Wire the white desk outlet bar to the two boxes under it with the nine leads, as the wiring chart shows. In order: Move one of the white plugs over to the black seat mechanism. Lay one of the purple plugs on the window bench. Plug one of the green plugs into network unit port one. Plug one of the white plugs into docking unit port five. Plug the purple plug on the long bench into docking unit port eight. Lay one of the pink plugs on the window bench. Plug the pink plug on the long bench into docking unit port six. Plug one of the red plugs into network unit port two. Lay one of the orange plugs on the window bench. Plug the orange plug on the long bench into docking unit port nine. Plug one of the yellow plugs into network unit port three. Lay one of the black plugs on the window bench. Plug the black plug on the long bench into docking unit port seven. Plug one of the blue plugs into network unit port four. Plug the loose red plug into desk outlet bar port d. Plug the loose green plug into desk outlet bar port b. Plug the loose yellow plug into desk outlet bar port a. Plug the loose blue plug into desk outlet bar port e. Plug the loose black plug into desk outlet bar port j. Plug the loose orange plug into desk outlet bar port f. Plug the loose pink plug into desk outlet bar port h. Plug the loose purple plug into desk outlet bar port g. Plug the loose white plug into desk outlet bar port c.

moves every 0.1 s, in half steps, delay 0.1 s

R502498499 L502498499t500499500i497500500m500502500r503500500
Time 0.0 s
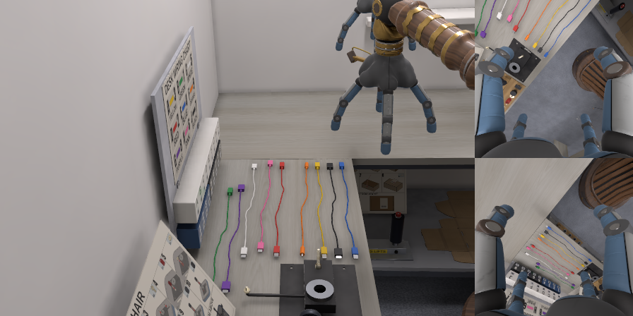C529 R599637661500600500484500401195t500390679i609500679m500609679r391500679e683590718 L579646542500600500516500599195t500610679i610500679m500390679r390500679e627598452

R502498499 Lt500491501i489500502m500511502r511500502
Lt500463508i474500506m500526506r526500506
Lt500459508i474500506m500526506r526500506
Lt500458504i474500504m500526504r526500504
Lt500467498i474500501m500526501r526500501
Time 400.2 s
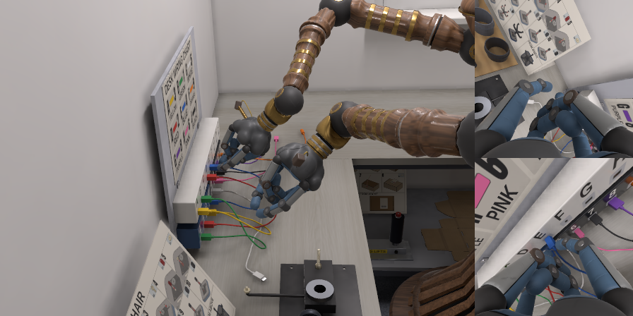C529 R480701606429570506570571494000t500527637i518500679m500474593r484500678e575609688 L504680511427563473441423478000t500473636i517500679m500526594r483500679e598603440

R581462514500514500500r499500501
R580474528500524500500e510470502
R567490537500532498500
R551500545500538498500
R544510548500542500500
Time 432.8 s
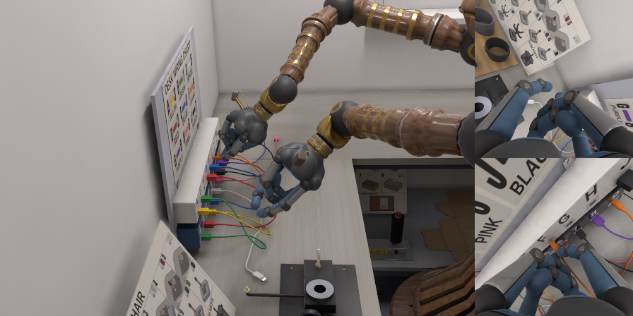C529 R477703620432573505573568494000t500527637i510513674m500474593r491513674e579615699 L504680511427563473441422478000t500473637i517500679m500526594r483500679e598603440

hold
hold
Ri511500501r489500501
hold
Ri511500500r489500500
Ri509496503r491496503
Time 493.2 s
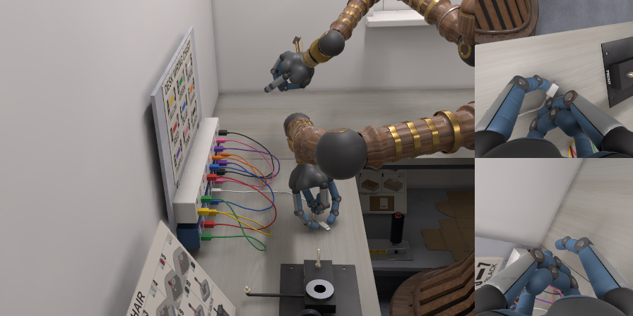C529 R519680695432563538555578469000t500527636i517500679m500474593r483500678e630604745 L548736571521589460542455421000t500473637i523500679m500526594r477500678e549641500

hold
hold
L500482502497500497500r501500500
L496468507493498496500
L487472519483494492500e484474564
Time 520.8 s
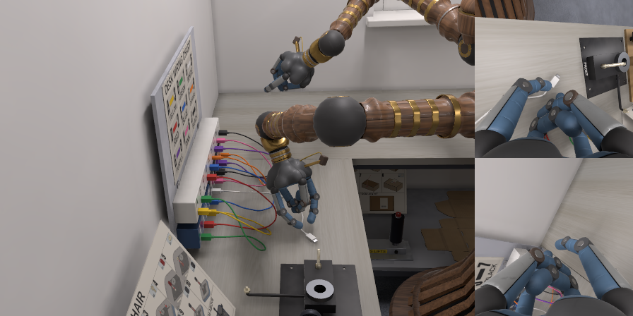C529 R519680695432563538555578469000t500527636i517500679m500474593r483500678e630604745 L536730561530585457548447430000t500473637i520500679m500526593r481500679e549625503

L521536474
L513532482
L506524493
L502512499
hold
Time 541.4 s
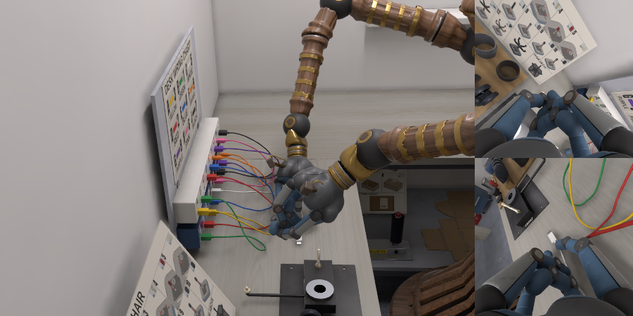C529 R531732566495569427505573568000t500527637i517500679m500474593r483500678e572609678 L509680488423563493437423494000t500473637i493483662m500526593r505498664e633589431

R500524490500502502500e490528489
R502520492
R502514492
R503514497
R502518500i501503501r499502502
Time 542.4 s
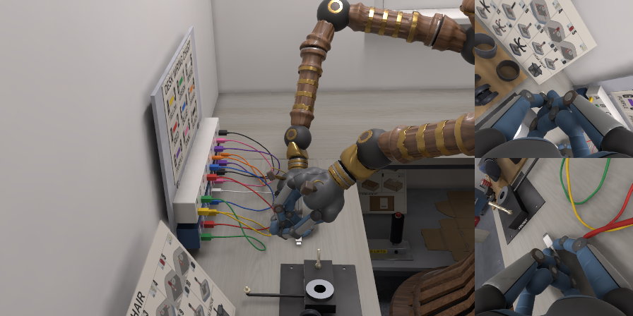C529 R531737563494568427505574567000t500527637i515497678m500474594r486497678e570615678 L509680488423563493437423494000t500473637i493483662m500526594r505498664e633589431

Ri486502494r513503494 L500498502
Ri478502486r522503486
hold
hold
Rr519506487
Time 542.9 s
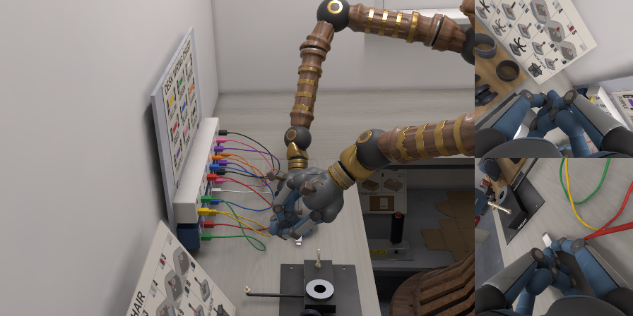C529 R531738563494568427505574568000t500527636i511494676m500474594r489494677e570615678 L509680488423563493437423494000t500474637i493483662m500526594r505498664e633589431

hold
hold
hold
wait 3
R502506499
R501502494
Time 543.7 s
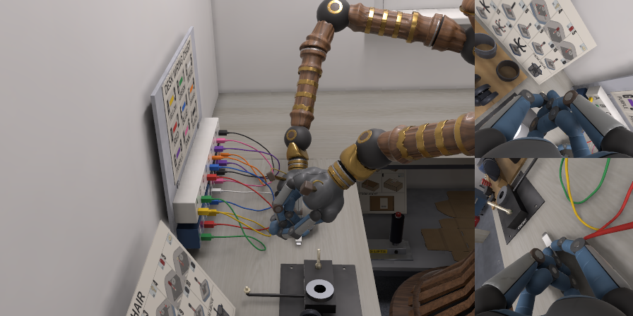C529 R531738563494568427505573568000t500527636i511494676m500474594r489494677e570615678 L509680488423563493437423494000t500474636i493483662m500526594r505498664e633589431

R502496490
R501488488
R503484488i482502487r519502487
R502480492500504500500i482499487r519499487
R502470500500512500500
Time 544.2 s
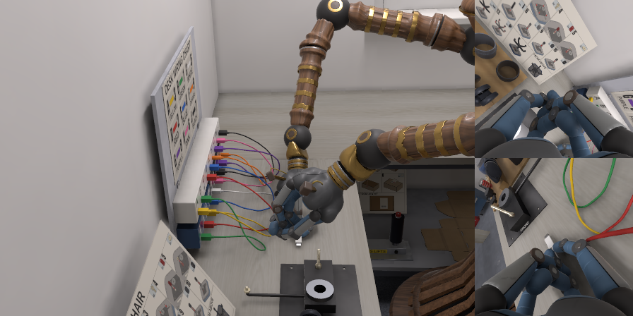C529 R531736560494569427506573568000t500527637i511500676m500474593r489499677e570612675 L509680488423563493437423494000t500473637i493483662m500526593r505498664e633589431

R501458504500518500500i481499487
R501460502500516500500
R501472502500512500500
R502486500
hold
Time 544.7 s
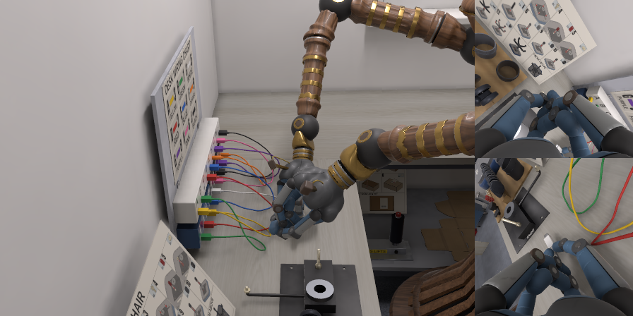C529 R530727560485569429515573567000t500527637i511498676m500474593r489498677e573607680 L509680488423563493437423494000t500473637i493483662m500526594r505498664e633589431

hold
hold
hold
hold
R501494502500504500500
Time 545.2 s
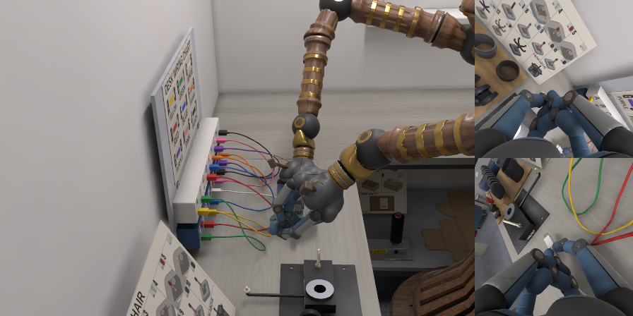C529 R530727560485569429515573567000t500527637i511498676m500474594r489498677e573607680 L509680488423563493437423494000t500473637i493483662m500526594r505498664e633589431

R498488501500508500500
R496480501500514502500
R491472502500520502500
R489466503500524500500
R487462503500528500500
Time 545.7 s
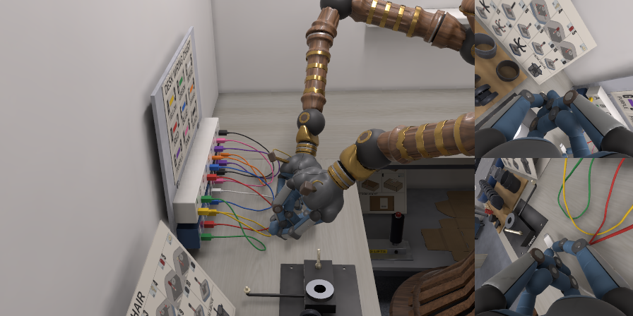C529 R527721561474569432525573564000t500527636i511498676m500474594r489498677e574606684 L509680488423563493437423494000t500474637i493483662m500526594r505498664e633589431

R483460502500530500500e505510522
R481460502500532502500e503516521
R480462505500534502500e501514513
R478464507498534501500e499514506
R477470509498532500500e497514503
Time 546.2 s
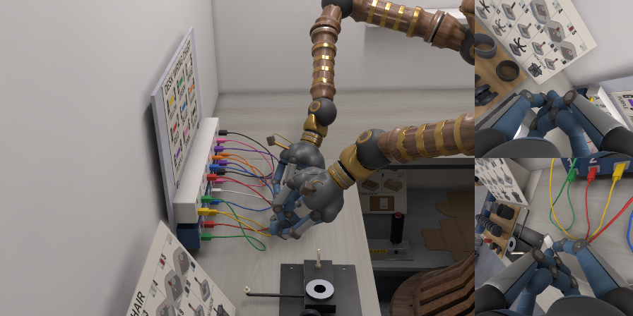C529 R521711562455568443543573553000t500527637i511498676m500474593r489498677e576609689 L509680488423563493437423494000t500473637i493483662m500526594r505498664e633589431

R477474509500530502500
R477478509500528502500
R477478509500528502500
R477476509500528502500
R478476507500530502500
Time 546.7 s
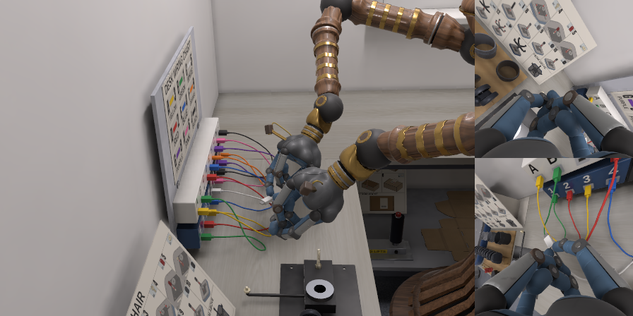C529 R513705565441568457555574539000t500527637i511498676m500474594r489498677e574610687 L509680488423563493437423494000t500473637i493483662m500526594r505498664e633589431

R473474510500532502500
R468474513501536502500
R463476516501538502500
R463478516500538500500
R465482516502536500500
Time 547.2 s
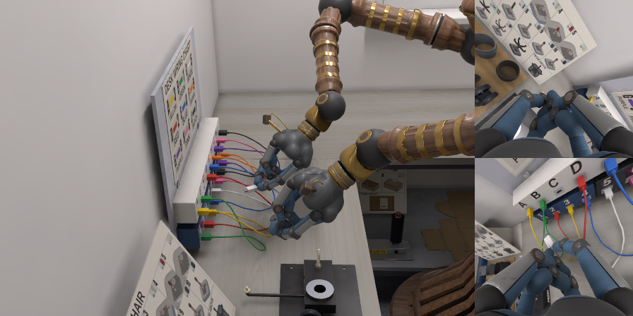C529 R502698569429567481565574517000t500527637i511498676m500474594r489498677e572610678 L509680488423563493437423494000t500473637i493483662m500526594r505498664e633589431

R469484517501532502500e490496456
R469486517501530502500
R469490517501528502500
R468498515502524500500
R466504514502520500500
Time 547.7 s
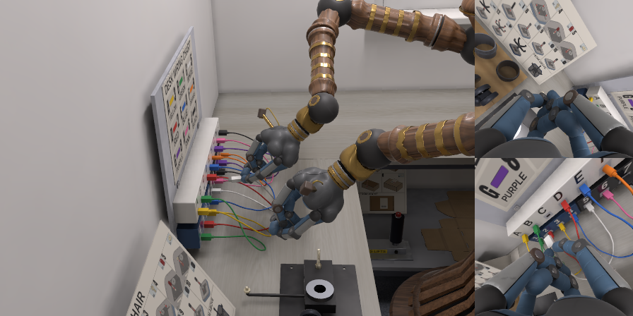C529 R494696574426567499567574502000t500527637i511498676m500474593r489498677e569610669 L509680488423563493437423494000t500473637i493483662m500526594r505498664e633589431

R467510510500514500500
R469516507500508502500
R472522506500504502500
R474524504e494520484
R476522505
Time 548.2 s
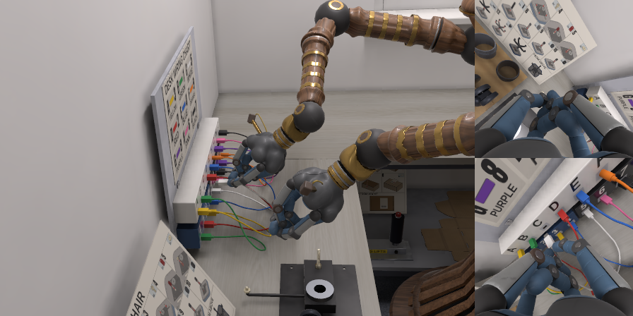C529 R485702576426567505567574497000t500527637i511498676m500474593r489498677e568615665 L509680488423563493437423494000t500473637i493483662m500526594r505498664e633589431

R481518504
R487512501
R493506502
hold
hold
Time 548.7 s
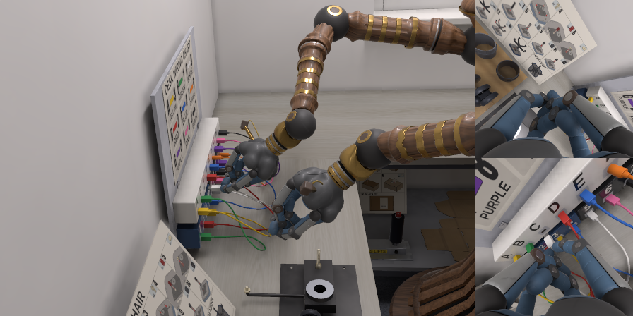C529 R481705576426567505567575497000t500527637i511498676m500474594r489498677e567618664 L509680488423563493437423494000t500473637i493483662m500526594r505498664e633589431

hold
R502498500
hold
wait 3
R491498502506500499500
R479496501508500500500
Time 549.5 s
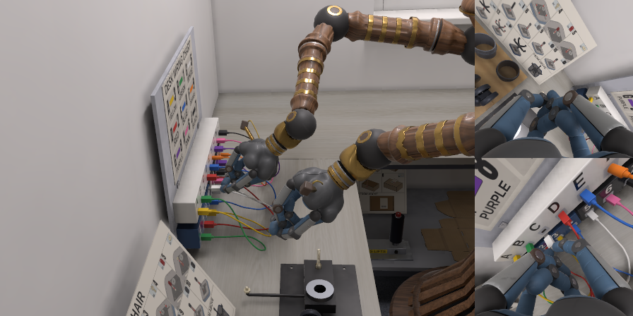C529 R481705576426567505567575497000t500527637i511498676m500474594r489498677e567618663 L509680488423563493437423494000t500473637i493483662m500526594r505498664e633589431

R479496501506502501500
R487496503
R493494504500500500500
hold
R497498503
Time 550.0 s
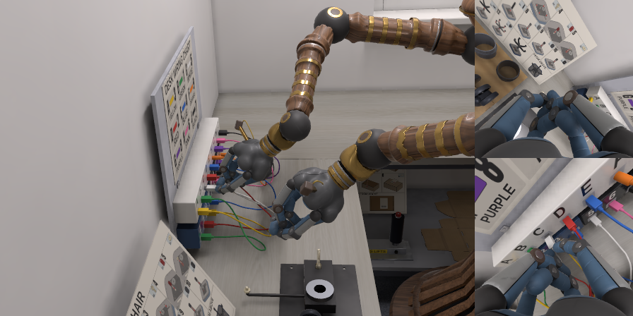C529 R477705576426567508567574500000t500527636i511500676m500474594r489500677e566618660 L509680488423563493437423494000t500474637i493483662m500526594r505498664e633589431

hold
hold
R495498505
R491496504
R484494506500498502500
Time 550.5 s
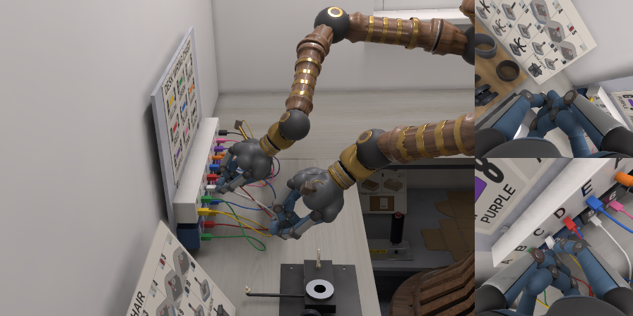C529 R477704576426567508567574500000t500527637i511502676m500474593r489501677e566618660 L509680488423563493437423494000t500473637i493483662m500526594r505498664e633589431

R478492507
R473492508500498502500
R469494509500498502500
R471496509501498502500
R477496511501498502500
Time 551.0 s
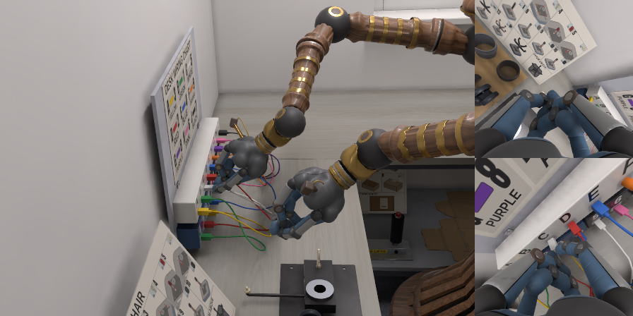C529 R474703576426567506567574501000t500527637i511508676m500474593r489506676e567619661 L509680488423563493437423494000t500473637i493483662m500526594r505498664e633589431

hold
hold
R488502507
R496506507
R505508505e499502496
